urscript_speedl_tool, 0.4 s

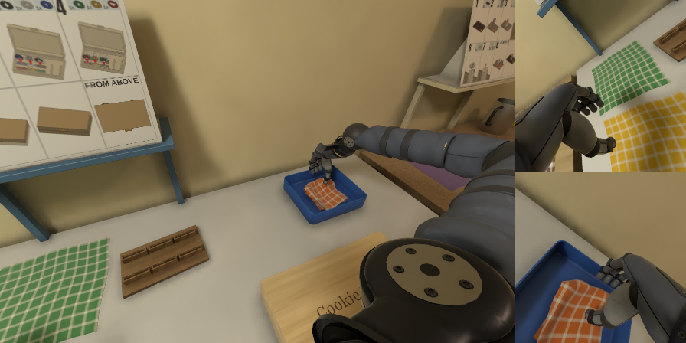R 222 496 613, 2 100 -5, -38 6 92, 55, tips 15 12 124, 21 81 126, 4 82 125, -13 82 122, -28 84 109. L -462 400 18, 0 100 1, 50 1 -87, 55, tips 15 -12 124, 21 -82 125, 4 -82 126, -12 -82 122, -28 -84 110. Base. Head -42 38. Camera 573, 0 62 79, 100 0 0

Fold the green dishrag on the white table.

speedl(in_tool([0.020, -0.019, -0.097, -0.14, 0.01, 0.00]), a=5) # right
rq_move(109) # right
set_thumb([0.000, 0.000, 0.000]) # right
set_index([0.000, 0.000, 0.000]) # right
set_middle([0.000, 0.000, 0.000]) # right
set_ring([0.000, 0.000, 0.000]) # right
set_little([0.000, 0.000, 0.000]) # right
speedl(in_tool([0.000, 0.000, 0.000, 0.00, 0.00, 0.00]), a=5) # left
rq_move(108) # left
set_thumb([0.000, 0.000, 0.000]) # left
set_index([0.000, 0.000, 0.000]) # left
set_middle([0.000, 0.000, 0.000]) # left
set_ring([0.000, 0.000, 0.000]) # left
set_little([0.000, 0.000, 0.000]) # left
set_base([0.000, 0.000, 0.000])
set_head([0.00, 0.00])
